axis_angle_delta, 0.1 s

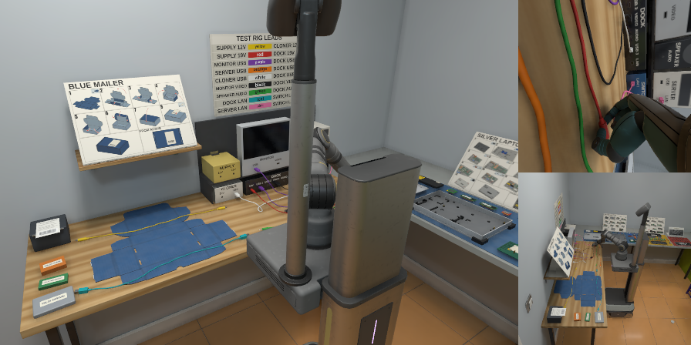R 383 -463 -3, 7 -57 -82, 99 11 0, 2, tips 15 28 89, 15 49 90, 5 37 61. Base. Camera -639 595 753, 80 -45 -40, -50 -87 -1

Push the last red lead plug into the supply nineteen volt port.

position: -0.1 0.1 0.2; rotation: 0.17 0.97 -0.16 0.2; gripper: 0.0; thumb: 0.3 2.0 -1.1; index: 0.4 -1.9 -1.2; middle: 0.0 0.0 -0.3
